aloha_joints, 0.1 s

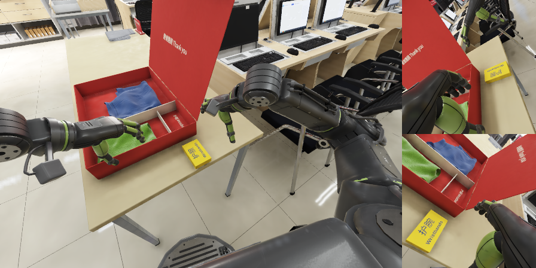R joints 62 51 -47 132 59 -94 50, 421 -168 161, 0 0 -100, 96 27 0, 96, tips 15 -31 112, 21 124 112, 4 124 113, -13 124 110, -29 120 89. L joints 87 63 -78 132 82 -52 17, 388 103 177, 10 -16 -98, -55 82 -19, 72, tips 15 -5 125, 21 -91 126, 4 -92 125, -12 -89 121, -27 -91 109. Torso joints 336. Base. Head -16 49. Camera 97 -21 522, 63 -18 -75, -28 -96 0
[1.512, 1.093, -1.359, 2.309, 1.432, -0.899, 0.302, 0.75, 0.015, -0.005, 0.125, 0.021, -0.091, 0.126, 0.004, -0.092, 0.125, -0.012, -0.089, 0.121, -0.027, -0.091, 0.109, 1.076, 0.892, -0.816, 2.299, 1.031, -1.644, 0.870, 1.00, 0.015, -0.031, 0.112, 0.021, 0.124, 0.112, 0.004, 0.124, 0.113, -0.013, 0.124, 0.110, -0.029, 0.120, 0.089, 0.336, 0.000, 0.000, 0.000, -0.279, 0.849]

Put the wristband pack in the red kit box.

[1.508, 1.228, -1.328, 2.373, 1.454, -0.889, 0.305, 0.70, 0.015, -0.006, 0.125, 0.021, -0.088, 0.126, 0.004, -0.089, 0.125, -0.012, -0.088, 0.121, -0.027, -0.089, 0.109, 1.062, 0.822, -0.870, 2.299, 0.952, -1.657, 0.915, 1.00, 0.015, -0.031, 0.112, 0.021, 0.124, 0.112, 0.004, 0.123, 0.114, -0.013, 0.124, 0.110, -0.029, 0.119, 0.090, 0.336, 0.000, 0.000, 0.000, -0.278, 0.849]
